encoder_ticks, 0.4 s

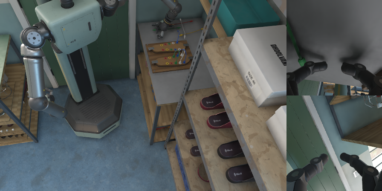R joints 37 29 -137 69 -69 41 -126, -78 -310 654, -99 9 -7, -11 -95 30, 22, tips 0 -21 145, 23 103 129, 0 19 147, -23 103 129. L joints 61 102 -107 77 -70 26 -146, 99 659 787, -26 -32 -91, 87 -49 -7, 24, tips 0 21 129, 23 -102 130, 0 -20 131, -23 -99 132. Torso joints 721. Base. Camera 1094 -383 2089, -39 37 -84, 64 77 4
2470,2376,490,2834,1263,2517,617,22,0,-21,145,23,103,129,0,19,147,-23,103,129,2746,3208,831,2925,1257,2346,382,24,0,21,129,23,-102,130,0,-20,131,-23,-99,132,721,0,0,2048

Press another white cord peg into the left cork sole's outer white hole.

2470,2376,490,2834,1263,2517,617,22,0,-21,145,23,103,129,0,19,146,-23,103,129,2743,3237,880,2946,1207,2332,369,22,0,21,129,23,-103,129,0,-19,131,-23,-103,129,721,0,0,2048
